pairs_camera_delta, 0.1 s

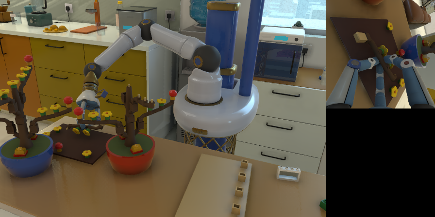R -295 70 1124, -1 89 -45, -91 -20 -36, 8, tips 0 -11 144, 14 8 145, -8 3 143. Base. Camera 585, 1 -91 -42

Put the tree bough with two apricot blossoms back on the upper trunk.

position x=+0 y=+0 z=+0 grip=-8 thumb thumb_x=+0 thumb_y=+15 thumb_z=-9 index index_x=-22 index_y=-16 index_z=-15 middle middle_x=+19 middle_y=-7 middle_z=-13 | base forward=+0 left=+0 turn_left=+0.0
